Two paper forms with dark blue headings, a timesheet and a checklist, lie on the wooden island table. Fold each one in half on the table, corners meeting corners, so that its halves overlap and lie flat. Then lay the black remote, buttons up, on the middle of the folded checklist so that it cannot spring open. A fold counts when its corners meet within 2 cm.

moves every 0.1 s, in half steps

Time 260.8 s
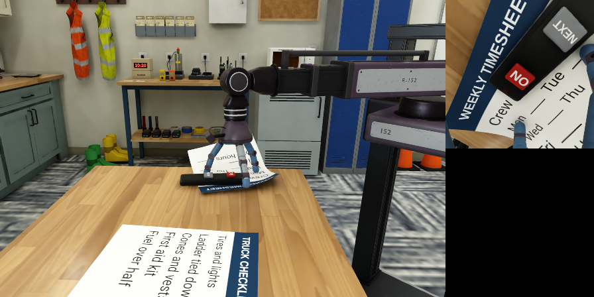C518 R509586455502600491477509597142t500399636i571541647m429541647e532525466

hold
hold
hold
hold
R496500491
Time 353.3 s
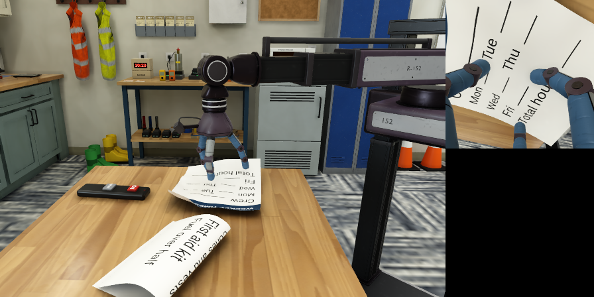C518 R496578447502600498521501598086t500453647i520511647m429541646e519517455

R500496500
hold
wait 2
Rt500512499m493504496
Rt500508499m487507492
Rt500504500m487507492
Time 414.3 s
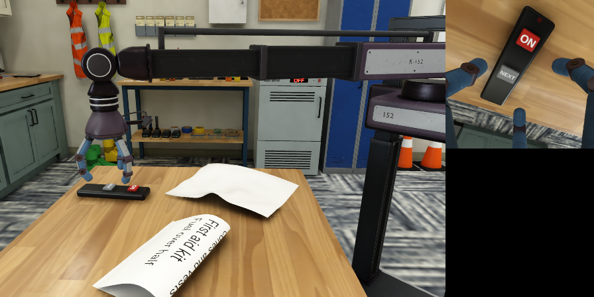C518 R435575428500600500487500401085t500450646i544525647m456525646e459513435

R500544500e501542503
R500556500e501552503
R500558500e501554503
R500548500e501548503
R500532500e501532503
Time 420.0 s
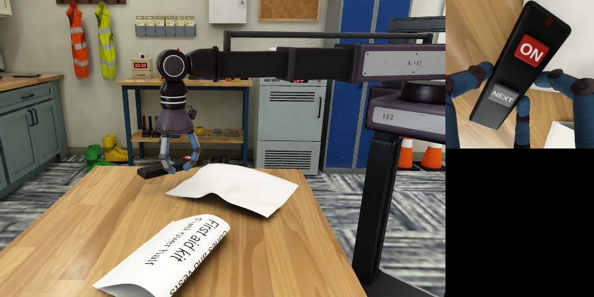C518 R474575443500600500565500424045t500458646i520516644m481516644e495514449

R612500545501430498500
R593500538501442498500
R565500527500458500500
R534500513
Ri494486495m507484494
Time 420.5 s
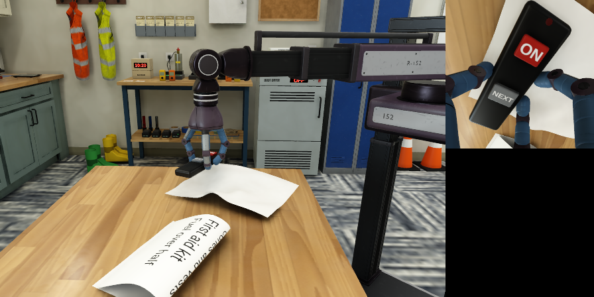C518 R490575450500600500587500451045t500458646i520516644m481516644e514514456

R500500500
hold
hold
R500504500
R500516500e500518500
R500534500e500534500
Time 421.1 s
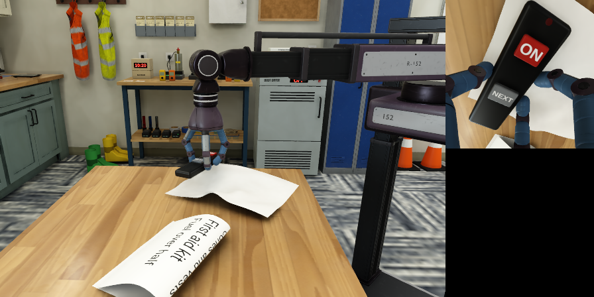C518 R490576450500600500587500451045t500458646i520516644m481516644e514515456

R500550500i495486495m506484494e500546500
R500556500e500554500
R500548500e500550500
R500532500e500534500
Ri496487496m506484495
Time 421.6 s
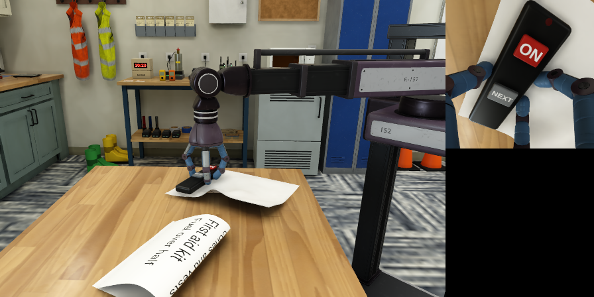C518 R490586450500600500587500451045t500457646i520515643m481515644e514525456

hold
hold
hold
hold
Rt500516497i497492498m505489497
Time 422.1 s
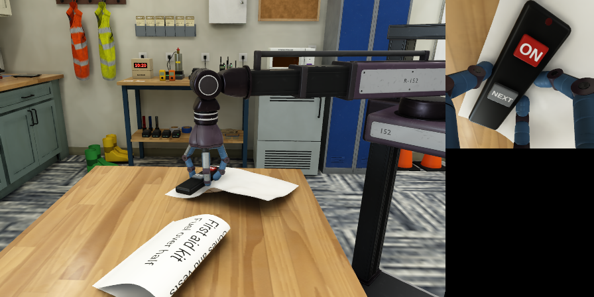C518 R490587450500600500587500451045t500457646i520515644m481515644e514525456

Rt500505499i499497499m501497499
Rt500499500i501500500m499500500
Rt500499500i501501500m499501500
Rt500499500i502501500m498501500
Rt500498500i503501500m497501500
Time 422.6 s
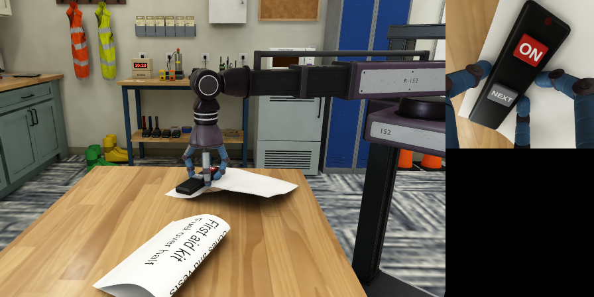C518 R490587450500600500587500451050t500455647i521517644m480517644e514525456

Rt500494500i510504501m490503501
Rt500488500i520508502m479508502
Rt500488500i521509502m478509502
Rt500494500i518507502
Rt500500499i514506501
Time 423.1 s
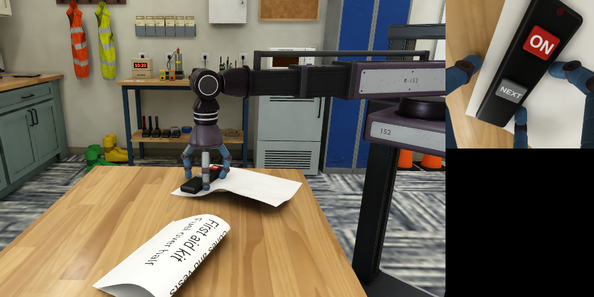C518 R490587450500600500587500451087t500442647i540525646m458526646e514525456

Rt500503500i511504500m496501500
Rt500504500i509503500
hold
hold
Ri501501500
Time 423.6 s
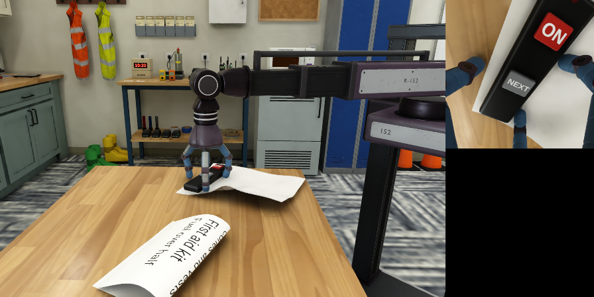C518 R490587450501600500587500451093t500447647i550528646m455527646e514525456

hold
Ri499500500
Ri498499501
Ri497499501
Ri497499501
R500488500i496499500e502488501
R500472500i495499500e502472501
R500456500e502456501
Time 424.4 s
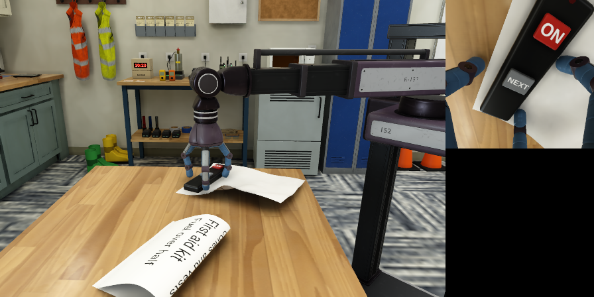C518 R490585450501600500587500451091t500447647i547527647m455527646e514523456

R500454500i499499500e500454500
R500464500e500464500
hold
hold
hold
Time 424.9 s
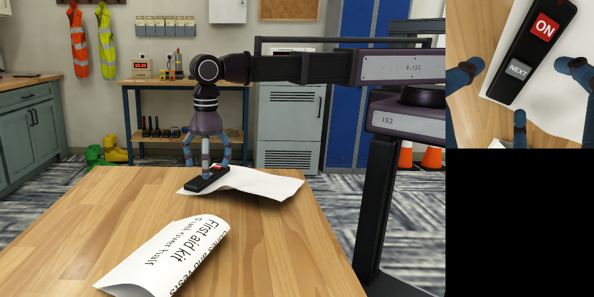C518 R490578450500600500587500451090t500447647i546526647m455527646e514517456

hold
hold
R510500494500506500500t500496500i504502500m496502500
R523500487500514500500t500491500i508505500m491505500
R538500479498526499500t500486500i513508500m487507500
R550498474499536497500t500485500i515509500m485508500
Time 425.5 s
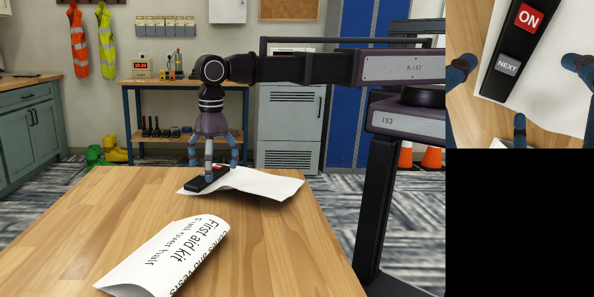C518 R494578447500600499582499442113t500436647i556532647m445532647e517517455

R556500471499540497500t500487500i514508499m486508500
R559500470499542497500t500491500m491505500
R560500468499542497500t500493500
R559500470499542497500i501501500
R560500468501542498500t500499500
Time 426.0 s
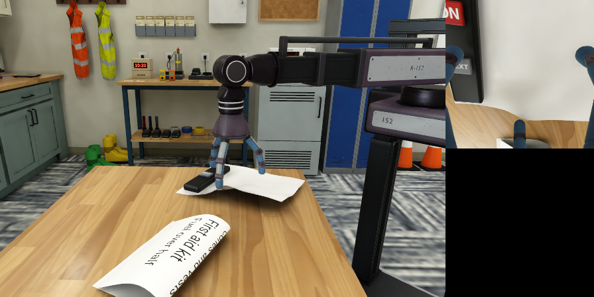C518 R507578440502600499559498419139t500422647i567539646m433539647e529517450

R559500470501542498500
R559498470499542497500
R559498470499542497500
R559500470500542496500
R560500468500542496500
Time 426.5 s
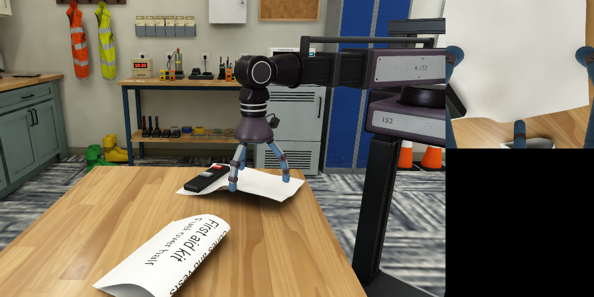C518 R520578433503600498530497405138t500423647i567539647m433539647e540517445

R560500468500542496500
R557500469501540498500
R547500475501534498500
R537500481501526498500
R522500489499516497500
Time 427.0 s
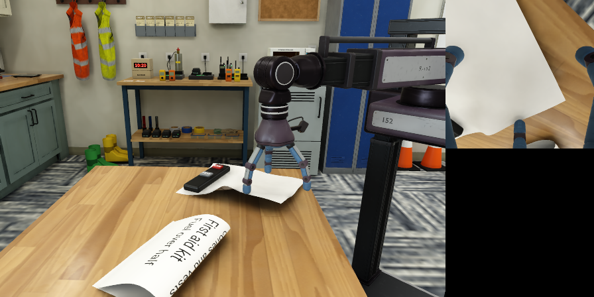C518 R531578428504600498503498400138t500423647i567539647m433539647e550517440

hold
hold
hold
hold
R500510500e502510501
R500528500e502528501
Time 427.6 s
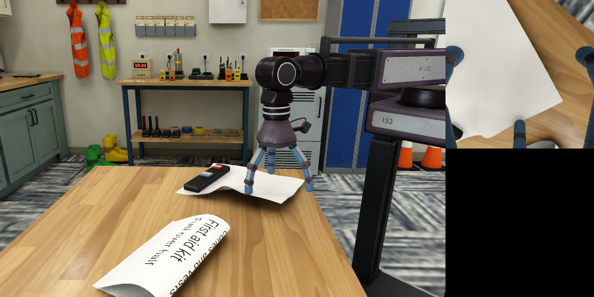C518 R532579427505600497502497400138t500423647i567539647m433539647e551517440

R500544500e502544501
R500548500e502548501
R500540500e502540501
hold
hold
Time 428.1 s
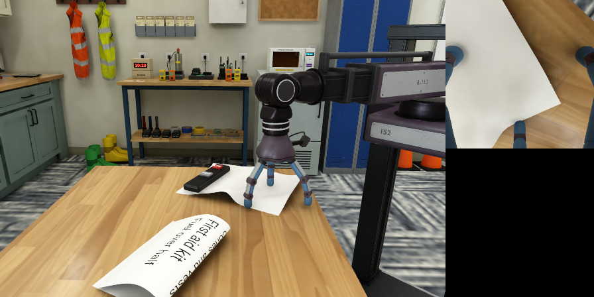C518 R532587427504600497502497400139t500422647i567539647m433539646e551526440

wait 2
Rt500501500
hold
R497500501m502499501
R492500503
R487500507
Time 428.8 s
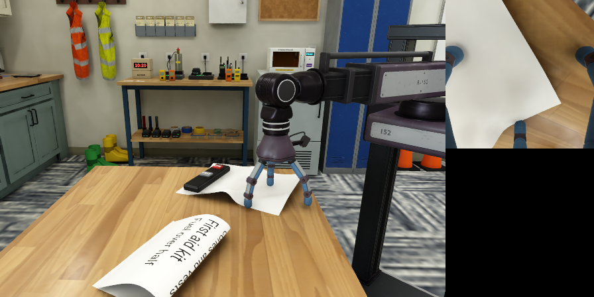C518 R532587427504600497502497400139t500423646i567539647m433540646e551526440

R482500509m501498501
R482500509501502498500t500501501
R482500509m500496501
R484500509
R486500509
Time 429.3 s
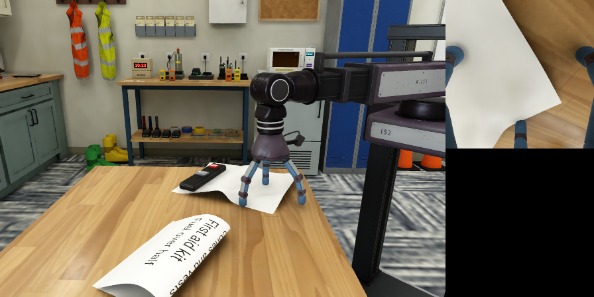C518 R528587429504600497501497400139t500423647i567539647m434540647e548526441

Rt500501500m500496500
Rm500495500
R497500501
Rm500496501
Rt500502500
hold
Rm501497501
Rt500501501
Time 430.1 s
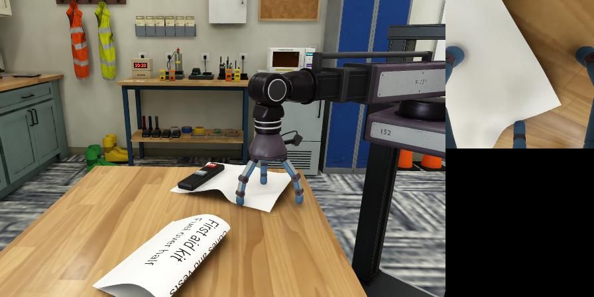C518 R528587430504600497501497400138t500423646i567539647m433538646e548526442

R498496499
R498484499m501497502e496484500
R498466499e496466500
R500450500m501500500e497452501
R500446500t500499499m500502499e499446502
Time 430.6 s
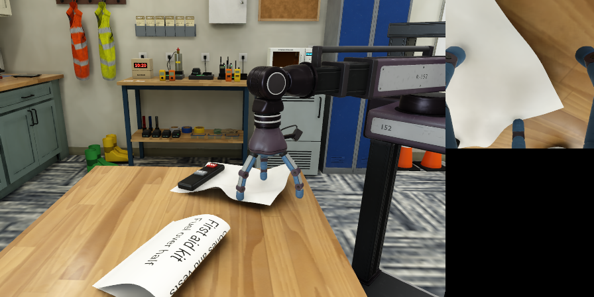C518 R527582429505600498501497400136t500424647i567539647m434536648e547521442

R500454500e500454500
R500472500m499502499e500472500
hold
hold
hold
